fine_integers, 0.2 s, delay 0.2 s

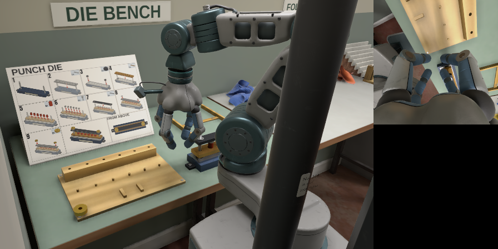R 359 133 120, 0 -1 -100, 56 -83 1, 38, tips 0 -29 157, 28 0 157, 0 28 158, -28 0 157. Base. Camera -296 411 514, 81 -37 -44, -40 -92 4
35903,13290,11980,29953,9108,21,3798,0,-2857,15747,2817,0,15725,0,2840,15762,-2807,0,15718,0,0,0

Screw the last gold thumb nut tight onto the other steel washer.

33284,24951,9721,24429,19685,57,3784,0,-2862,15744,2748,0,15716,0,2850,15758,-2817,0,15714,1,0,-1
